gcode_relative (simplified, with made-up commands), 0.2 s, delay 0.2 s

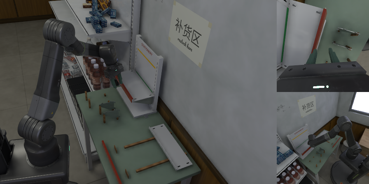R 469 374 1000, 24 -8 -97, -80 -58 -15, 40. Base. Camera 305 -817 1884, 19 76 -62, 98 -20 6

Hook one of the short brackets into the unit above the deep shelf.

G91 G1 X-18.1 Y-10.0 Z-6.4 A-4.5 B-5.7 C10.9 S40.2
